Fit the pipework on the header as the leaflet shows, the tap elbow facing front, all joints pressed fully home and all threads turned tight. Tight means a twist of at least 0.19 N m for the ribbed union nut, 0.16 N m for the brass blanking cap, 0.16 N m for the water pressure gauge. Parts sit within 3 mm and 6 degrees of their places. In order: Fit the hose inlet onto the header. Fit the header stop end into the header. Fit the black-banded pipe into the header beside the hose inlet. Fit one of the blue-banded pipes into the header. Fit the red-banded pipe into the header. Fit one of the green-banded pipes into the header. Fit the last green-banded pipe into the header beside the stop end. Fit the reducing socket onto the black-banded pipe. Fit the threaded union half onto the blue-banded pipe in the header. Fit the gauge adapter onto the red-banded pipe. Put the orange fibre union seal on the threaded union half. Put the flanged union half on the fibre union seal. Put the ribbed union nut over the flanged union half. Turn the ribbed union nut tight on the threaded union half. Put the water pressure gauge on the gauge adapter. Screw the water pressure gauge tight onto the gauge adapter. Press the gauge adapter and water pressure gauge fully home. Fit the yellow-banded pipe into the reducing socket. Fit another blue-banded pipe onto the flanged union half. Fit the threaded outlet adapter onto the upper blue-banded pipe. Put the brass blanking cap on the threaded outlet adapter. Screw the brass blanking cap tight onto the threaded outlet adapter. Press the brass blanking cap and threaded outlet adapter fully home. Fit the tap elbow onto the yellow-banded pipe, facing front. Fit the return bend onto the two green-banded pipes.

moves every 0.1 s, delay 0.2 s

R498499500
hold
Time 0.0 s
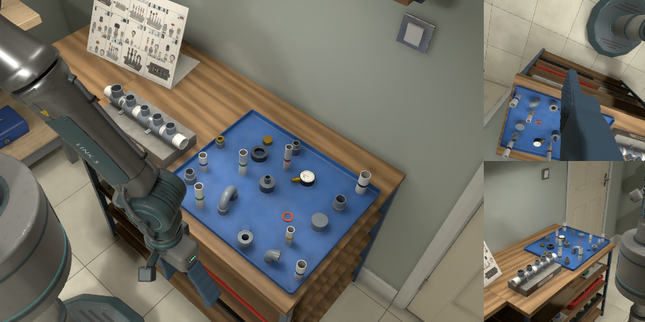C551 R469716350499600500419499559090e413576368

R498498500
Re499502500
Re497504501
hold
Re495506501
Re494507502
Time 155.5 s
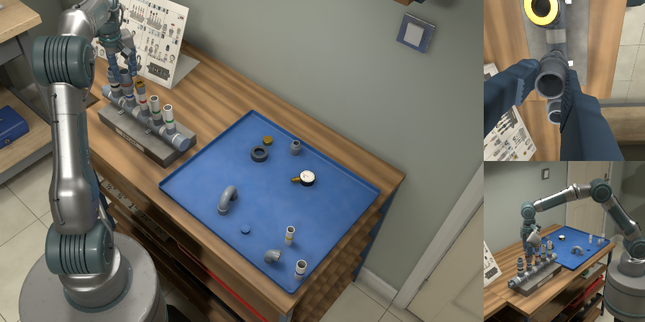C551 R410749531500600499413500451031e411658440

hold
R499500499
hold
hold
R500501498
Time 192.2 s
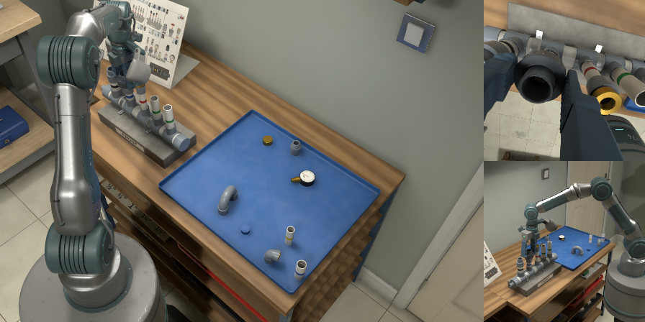C551 R417754528501600500563500423055e414657438

R494499496500527500500
R493499496500527500500
R493499497500528501500
R493499497500528501500
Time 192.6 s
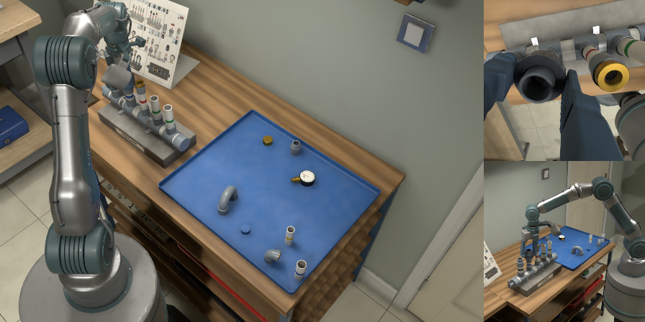C551 R415754527501600500530500404055e413656437

R494499498500528501500
R494499499499527500500
R494499500500528500500
R493499500500528500500
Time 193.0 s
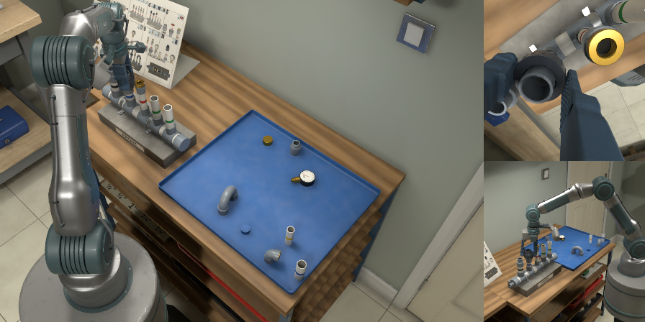C551 R412754526501600499490500400055e412656437

R493499500500528501500
R494499502500527501500
R495499502500527500500
R495499503500528500500
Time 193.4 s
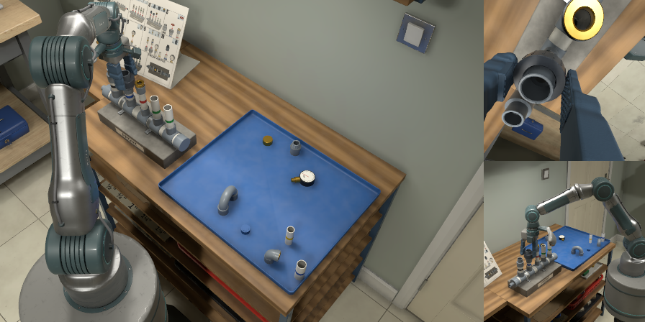C551 R410754527501600499453500412055e411656438

R495499503500528500500
R495499503500528501500
R496499504501527500500
R497499504501527500500
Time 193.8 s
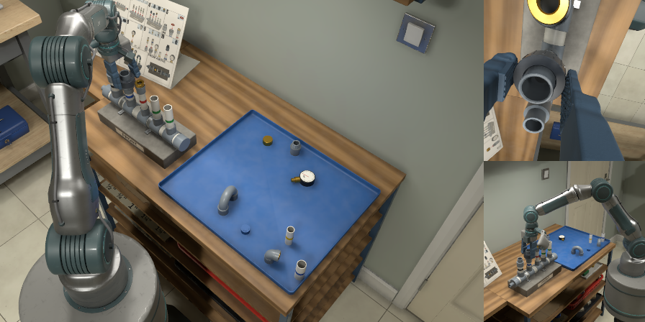C551 R408754529501600499423500436055e410658440

R497499505500527500500
R498499505500528501500
R498499505500528500500
R499499505501528500500
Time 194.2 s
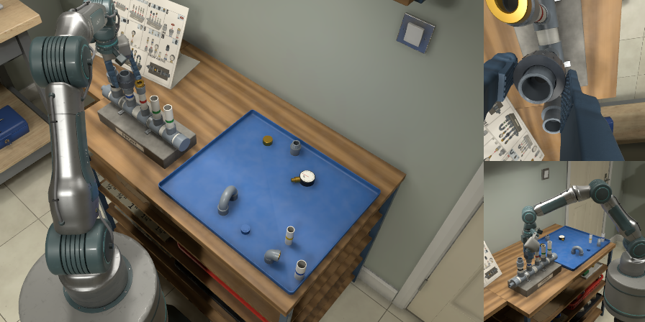C551 R406754531501600499405500470055e410659442

R500499505501528500500
R501499505501528500500
R501499505500527500500
R502499505500527500500
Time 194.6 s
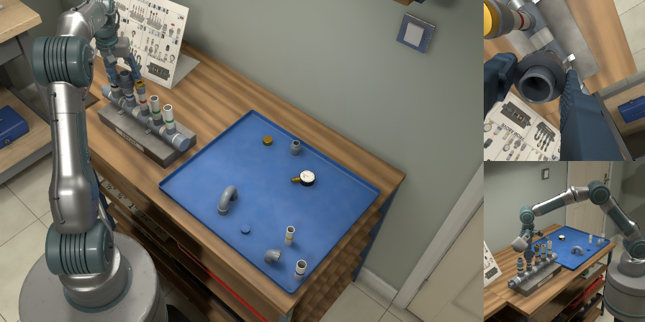C551 R406754534501600499400501509055e410661444

R503499505501528500500
R503499505501528500500
R503499504500528500500
R504499504500527500500
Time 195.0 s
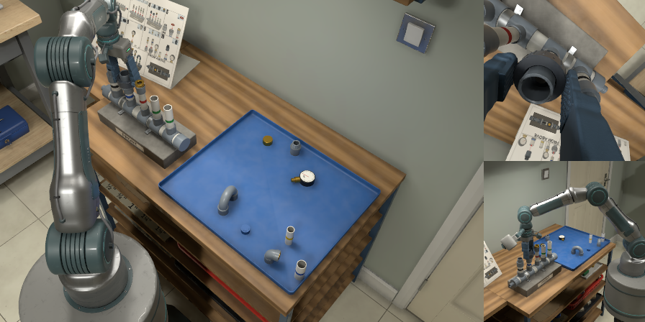C551 R407754536501600499412501547055e410662446

R505499503501527500500
R505499503501528500500
R506499502500528500500
R506499502500528500500
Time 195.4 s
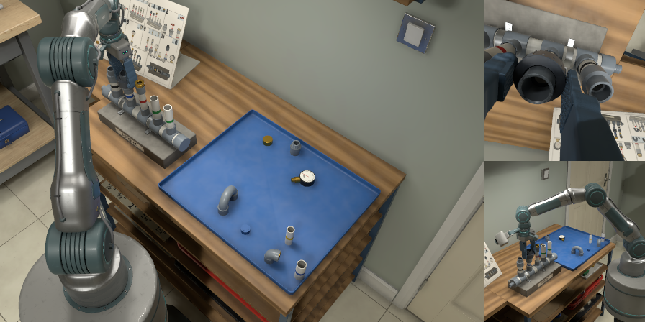C551 R409754538500600499436501577055e411664447

R506499502500528500500
R507499501501528500500
R507499500501527500500
R507499499500527500500
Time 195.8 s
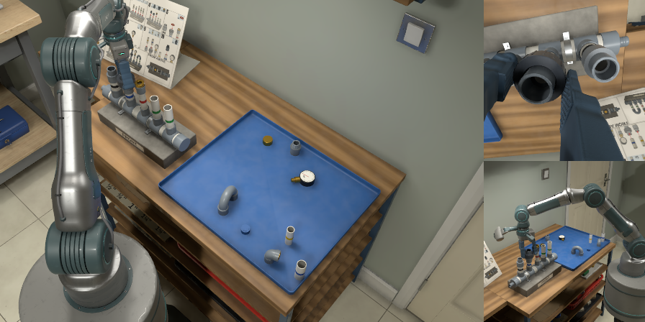C551 R411754540500600499471501596055e412665448

R507499499500527499500
R507499498500528499500
R506499497500528500500
R507499497500528500500
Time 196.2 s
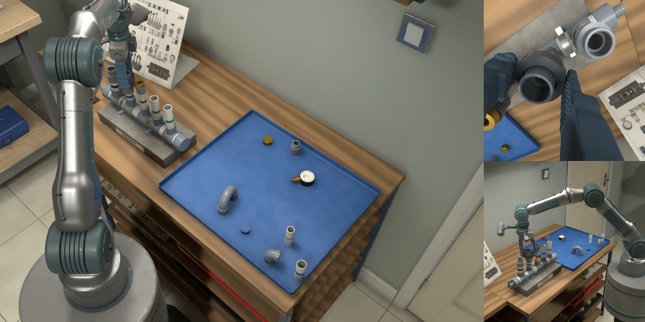C551 R414754540500600499509501600055e413665448

R507499496500527500500
R506499495500527499500
R505499495500528500500
R505499495500528500500
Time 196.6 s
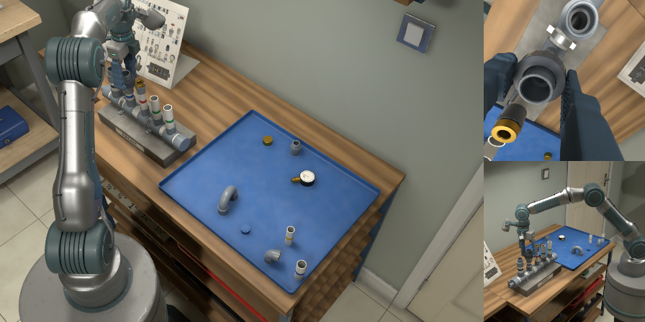C551 R416754539500600499546500589055e414664448

R505499494500527500500
R505499493500527500500
R504499493500528500500
R504499493500528500500
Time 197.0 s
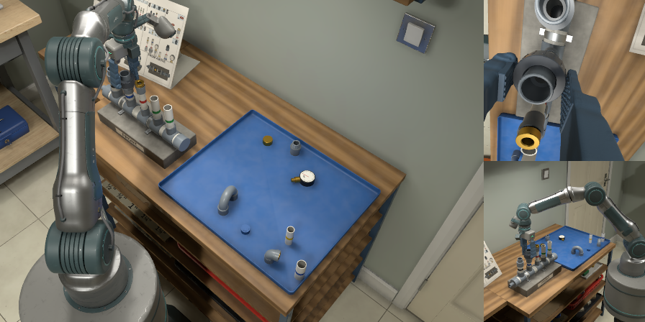C551 R418754537500600500576500565055e415663446

R503499493500528499500
R502499492499527500500
R501499493499522500500
R501499494500516500500
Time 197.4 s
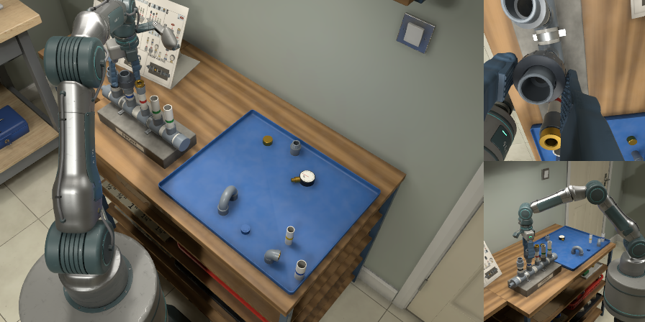C551 R420754535500600500595500530055e415661444

R500499496500508500500
R500499498500503500500
hold
hold
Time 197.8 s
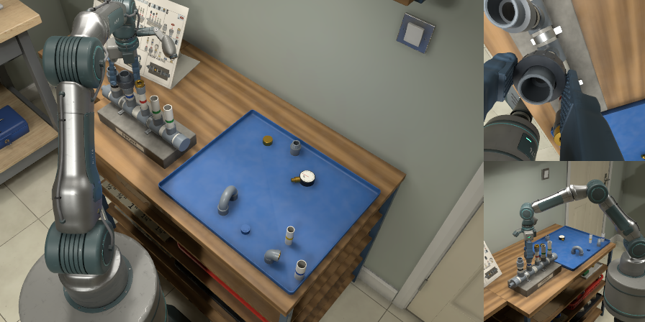C551 R420755534500600500599500515055e415661444

hold
R500498499500500500508
R501496499500500500510
R502488499
R503479499
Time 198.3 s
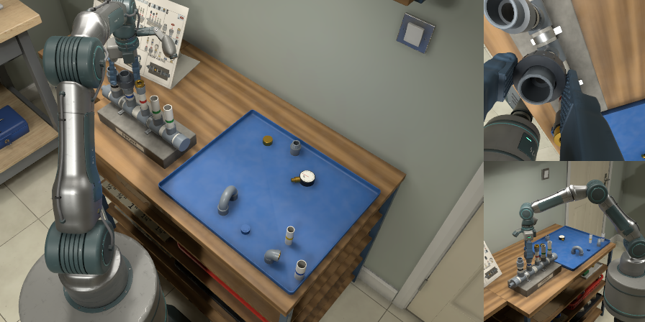C551 R420755534500600499599500516055e415661444

R502475499
R501478499500498500500
R500487501500492500500
R499494503500483500500
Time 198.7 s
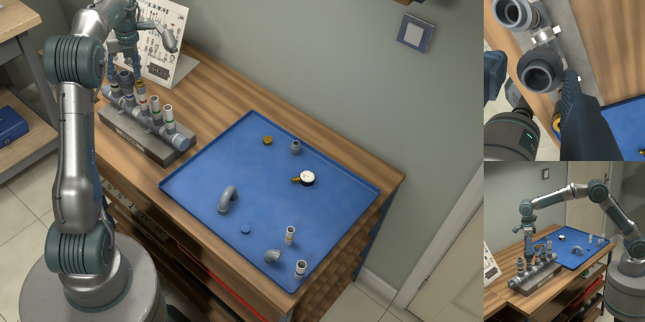C551 R421747534500600500599500516065e416659442

R497499506500473500500
R495499508500463500500
R493499509501453500500
R490498509501445500500
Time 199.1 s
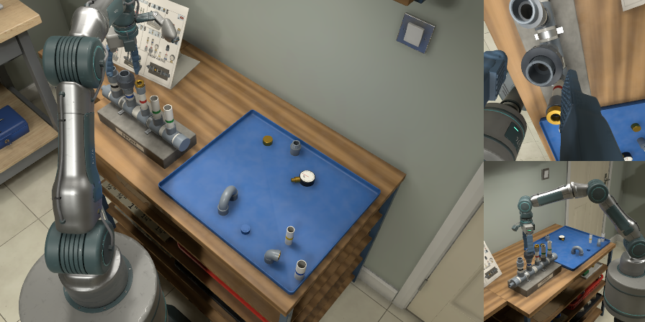C551 R420745536500600499591500542065e415661444

R488498507501441500500
R486499505500440500500
R485499502501440500500
R484499499501440500500
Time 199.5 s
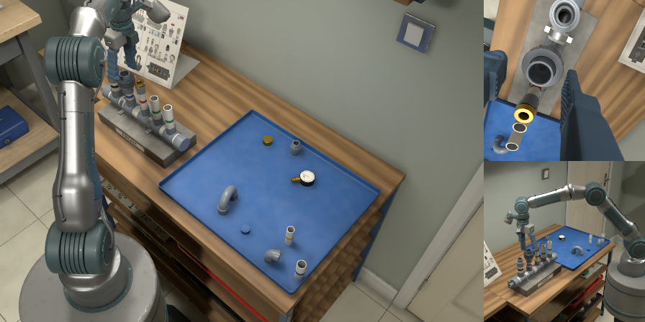C551 R416745540500600499536501593065e413664447

R485497495501440501500
R485498492500440501500
R487499489500441500500
R489499487500441500500
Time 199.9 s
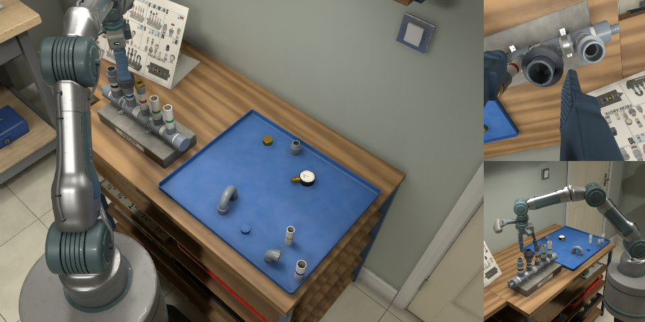C551 R410745540500600499455501589065e411663446

R492498485500440500500
R495498484500440501500
R499498483500440501500
R502498482500441500500
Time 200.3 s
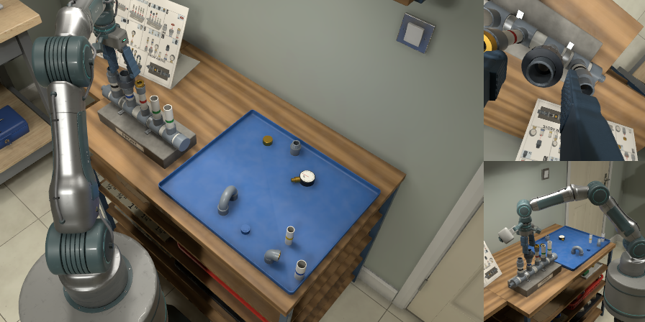C551 R406745535501600500403501526065e409659442

R505498484500441500500
R507498485499440500500
R511499487499440500500
R513499489499440500500
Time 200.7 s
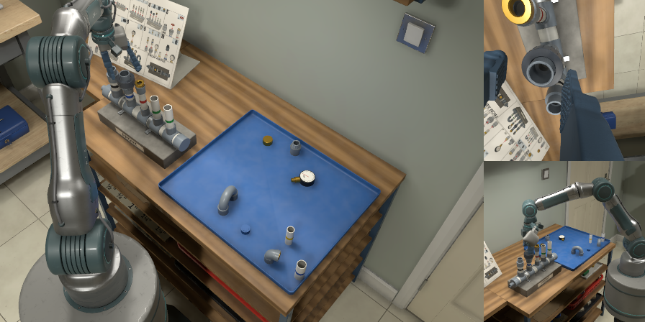C551 R407745529501600500416500446065e410655437

R515498492500441500500
R516498494500441500500
R516499498500440499500
R515499502500440499500
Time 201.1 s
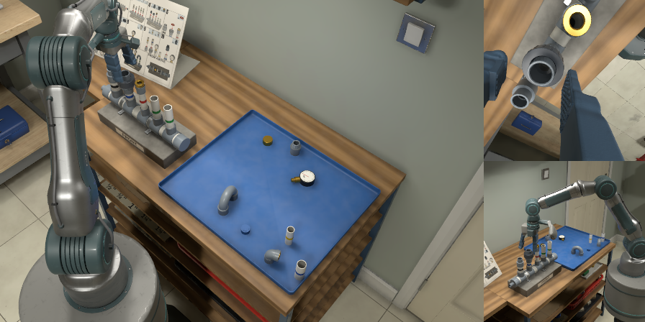C551 R412745526500600500483500401065e413654434

R514499505500440499500
R513499507500442499500
R510498508500448499500
R507498508501456500500
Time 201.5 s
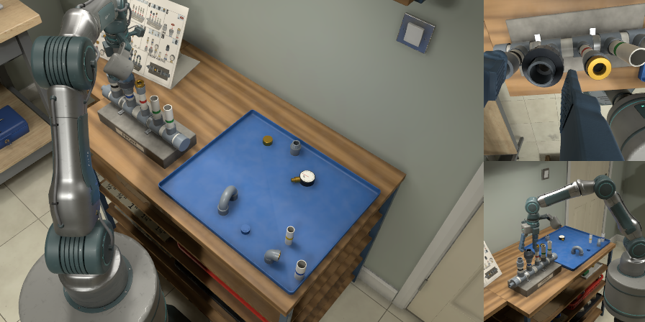C551 R418745527500600499562499422065e415655436

R504499506501466500500
R503500504501476500500
R501506502500487499500
R501513500
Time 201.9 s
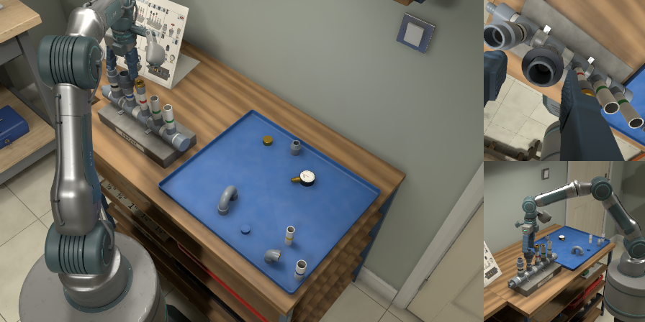C551 R420745531500600499595500468065e416657439

R500518499
R500517498501501500497
R499512498
R499506499
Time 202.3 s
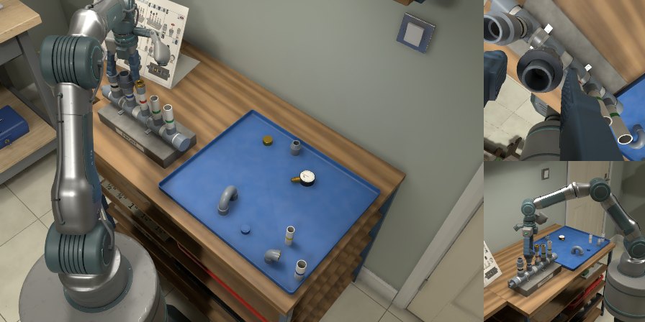C551 R421751531501600499597499475065e415659441

R499502499500500500500
hold
hold
hold
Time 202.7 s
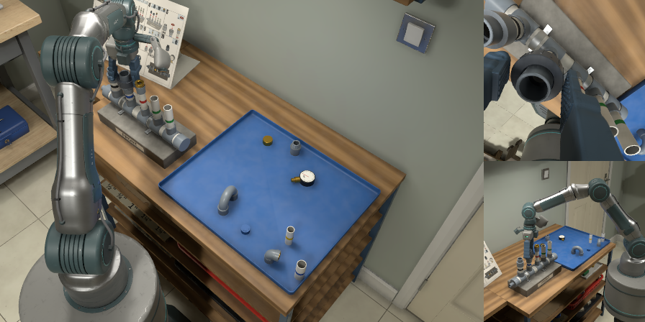C551 R420754531500600499597499475062e415659441

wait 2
R499498499
R498497499500500500492
hold
R499498499
hold
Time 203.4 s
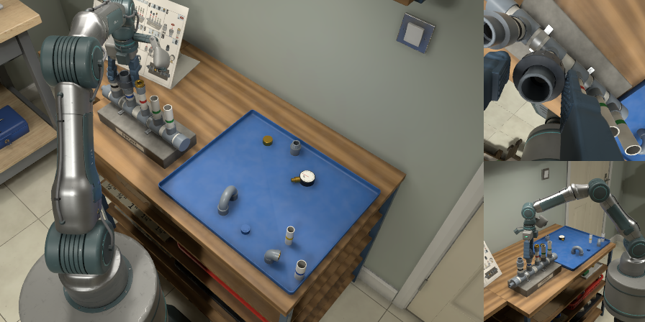C551 R420754531500600499597499475061e415659441

hold
R500499497500505500500
R499499495500512500500
R498499493500519500500
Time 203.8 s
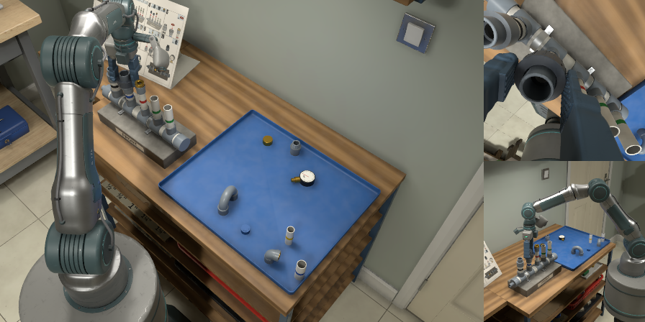C551 R419754531500600499596499473055e415659442

R497498493501524500500
R497498493501527500500
R496498493500528500500
R496499494499528500500
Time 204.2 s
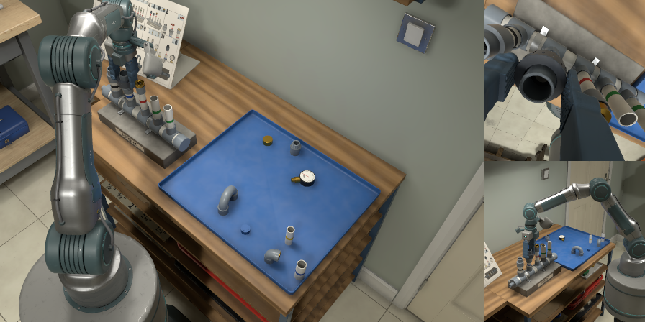C551 R418754529501600500583499445054e415657439

R495499495500528500500
R495499495500528500500
R494498494500527501500
R494498495500527501500
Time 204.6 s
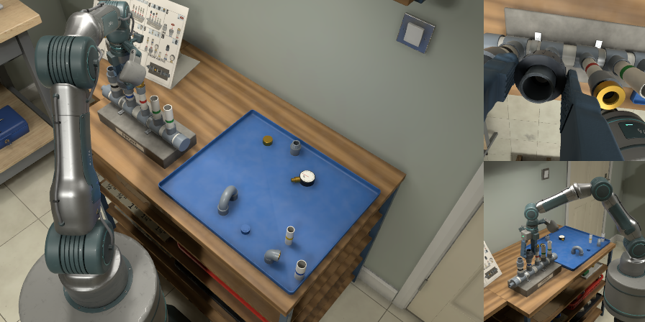C551 R417754527501600500555499417054e414656438

R494498496500528500500
R494499497500528500500
R493499498500528500500
R493499499500527501500
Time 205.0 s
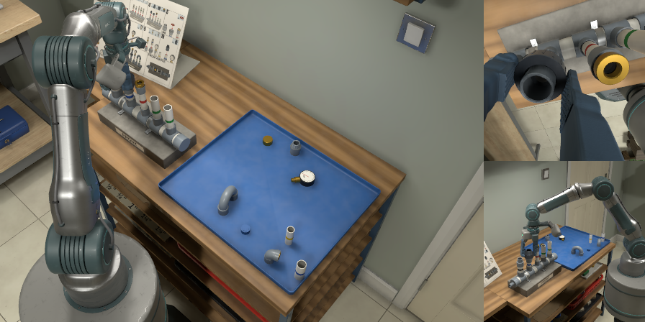C551 R414754526501600499520499402054e413656437

R493499499500527500500
R494499500500527500500
R494499500500528500500
R494499501500528501500
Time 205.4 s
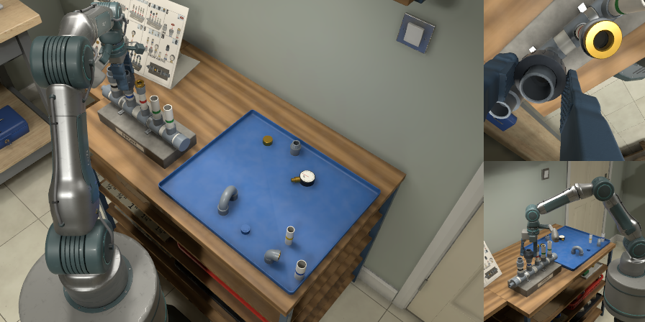C551 R412754527501600499481499402054e412656438

R494498501500528501500
R494498502500528500500
R495499502501527500500
R495499503501527500500
